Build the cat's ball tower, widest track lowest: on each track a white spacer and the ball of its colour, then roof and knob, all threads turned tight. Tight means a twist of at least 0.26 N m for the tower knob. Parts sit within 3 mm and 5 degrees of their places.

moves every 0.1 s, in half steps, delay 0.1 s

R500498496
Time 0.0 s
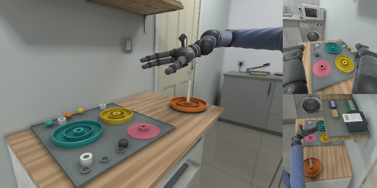C515 R514515409413529459455492589152t500408677i515590678m485590678e649480536

B500503499
B498511495
B497522490
B495533485
B494543481
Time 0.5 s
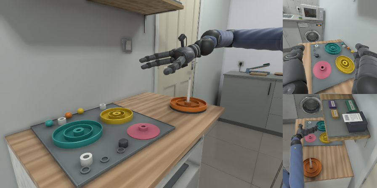C515 R512514405412529461457492590152t500408677i515590678m485590678e648480529

B493552477
R501498498 B493559474
B492565472
B491568471
B491569470
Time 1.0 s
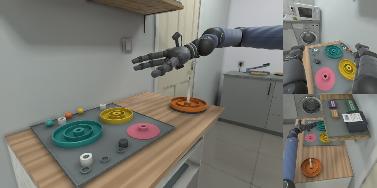C515 R499515390409529471467492594152t500408677i515590678m485590678e649480503

B491568470
B492566471
B492561473
B493554476
B494545480
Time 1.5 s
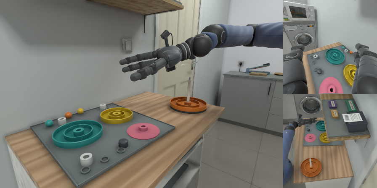C515 R488515379407529479476492597152t500408677i515590678m485590678e648480474

B495536484
B496526489
B498514494
hold
hold
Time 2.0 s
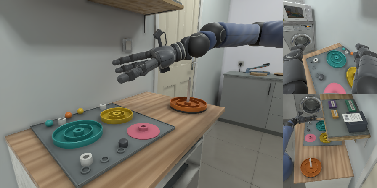C515 R484515375406529483479492597152t500408677i515590678m485590678e647480464

hold
hold
hold
hold
hold
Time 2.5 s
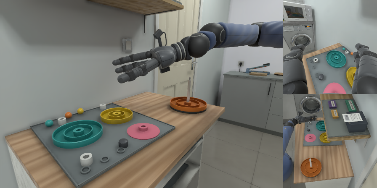C515 R484515375406529482479492597152t500408677i515590678m485590678e646480464

hold
R496502500t500508500i500492500m500492500e505456496
R492504507t500512500i500488500m500488500e501412489
R490504515501502498500t500511500i500489500m500489500e500402487
R492506516t500509499i500490499m500490499e500422487
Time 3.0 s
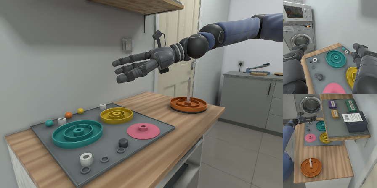C515 R482516378406530483480492598134t500421677i515577679m485577679e645466463

R493508519501502498500t500506499i500489499m500489499e498438486
R482516538499508493500t500506500i500489500m500489500e492452489
R470526561500518487500t500506500i500488500m500488500e480460492
R460534576500524482500t500507500i500488500m500488500e464460491
R459538580499528479500t500508500i500488500m500488500e453454487
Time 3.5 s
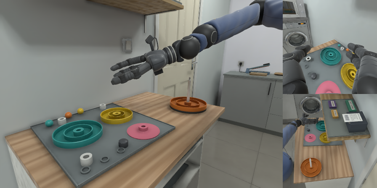C515 R476523393408538495492494599105t500431677i515559678m485559678e640452460

R459536580500530478500t500509500i500488500m500488500e443446484
R459538583500532478500t500509500i500488500m500488500e433446481
R459538583499532477500t500509500i500488500m500488500e427452480
R459536583499530477500t500509500i500488500m500488500e423454476
R459536583501530476500t500510500i500488500m500488500
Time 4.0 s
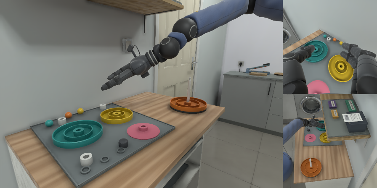C515 R465534415418555516516495599073t500445677i515541678m485541678e623440455

R458538582501532476500t500510500i500495500m500495500
R457538583500532478500t500512500i500495500m500495500
R457538583500532478500t500512500i500496500m500496500e405480471
R459538584500530478500t500512500
R458538582500530478500t500505499i500494499m500494499
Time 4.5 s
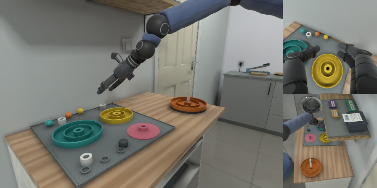C515 R455543437435568534538491592050t500461677i515534678m485534678e600434448

R459542580500530478500t500502500i500499500m500499500
R460542578500528478500t500502500
R464540569499522484500e419526478
R472540553500514491500
R485536533i500501500m500501500
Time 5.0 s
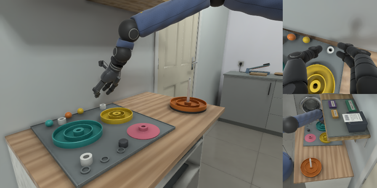C515 R446555457454577544554485583044t500465677i515532678m485532678e580438443

R494530515
R497516501
hold
R498498495
R500498496501500498500
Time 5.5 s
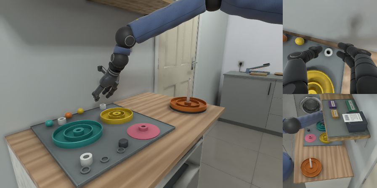C515 R445559459454577545554484582045t500465677i515533678m485533678e578442443

hold
hold
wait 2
R499496497
R498494495
hold
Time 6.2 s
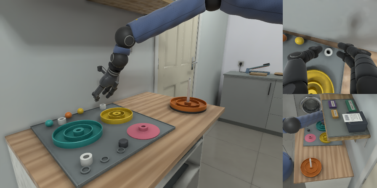C515 R445559458455577545554484582045t500465677i515533678m485533678e578441443

hold
hold
R498516499
R495534502
R495542502
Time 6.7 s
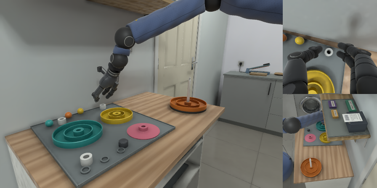C515 R445563459455577545554484582045t500465677i515533678m485533678e577444443

R496538498
R499530497
R501518498
R502508496
hold
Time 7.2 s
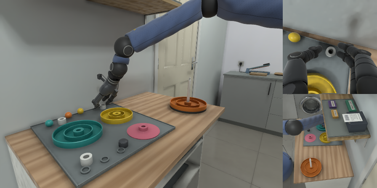C515 R445570459455577545554484582045t500465677i515533678m485533678e575448444

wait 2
Rt500508500i500492500m500492500
Rt500512500i500488500m500488500
Rt500512500i500488500m500488500
Rt500502499i500498499m500498499
Rt500504498i500499499m500497498
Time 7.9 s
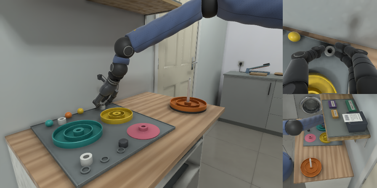C515 R445570459455577545554484582026t500475677i515522678m485525679e575448444

Rt500507497i500497498m500494497
Rt500508497i500495498m500492498
Rt500508498i500495499
Rm500491498
hold
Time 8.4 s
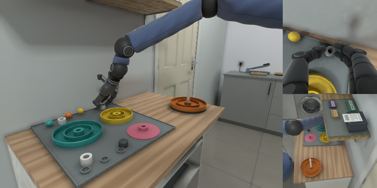C515 R445570459455577545554484582021t500478676i515517676m485526678e575448444

Ri500499500m500489497
R501490498t500507498i500499500m500488497
R503476499
R508458497
R517442498
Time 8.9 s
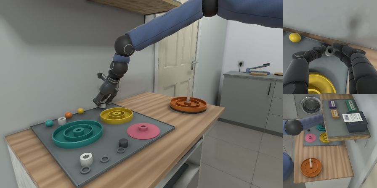C515 R446564459455577545554484582021t500477676i515516676m485525678e577446444

R538432500500502500500e540456501
R564432502500504500500
R588442505500506500500
R598456506500508500500
R603464506501510498500
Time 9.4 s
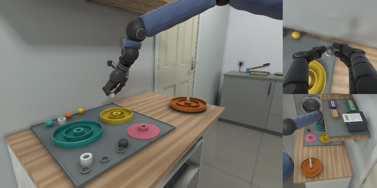C515 R466550460456577547558484580021t500477676i515516676m485525678e594434446

R604466504501510498500e580470510
R606466503499510497500e584470507
R606466503498510499500e588474508
R607466506498510499500e589478506
R607468506499510497500
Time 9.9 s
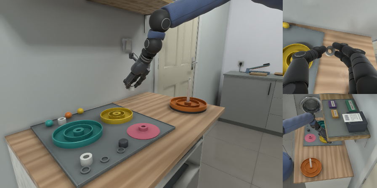C515 R491542462460577550564484575021t500477676i515516676m485525678e617426448

R605466505501510498500
R605466505501512498500
R607466506499512497500e596484493
R605464505499510497500e599486491
R605466505501510498500e600492489
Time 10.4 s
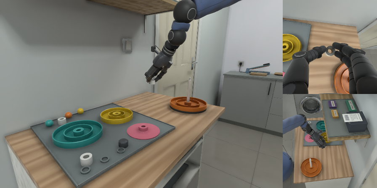C515 R519534464465577553570484569021t500477676i515516676m485525678e642421447

R605466505501510498500e601498487
R607466506499510497500e608502484
R607466506498510499500e612506479
R603470506500510500500
R599478504501510498500
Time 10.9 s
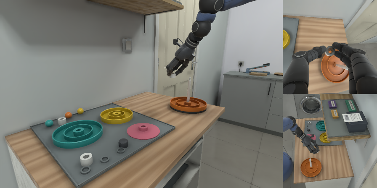C515 R547526466469577556576485563021t500477676i515516676m485525678e671421442

R588486505499508497500
R572496504
R553500503e563526487
R536500501501502498500e540516492
R519498498
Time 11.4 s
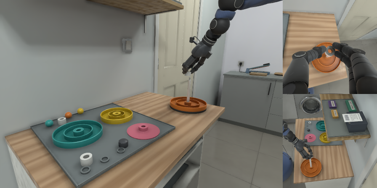C515 R564525468471577557578484561021t500477676i515516676m485525678e689427438

hold
R502498496
hold
hold
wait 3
R503504499
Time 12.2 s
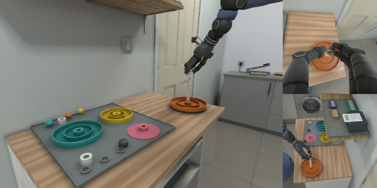C515 R565525468472577557578484560021t500477676i515516676m485525678e690427438

R506508501i500499500m500487496
R506510501
R503508499
R499512497
R497516496
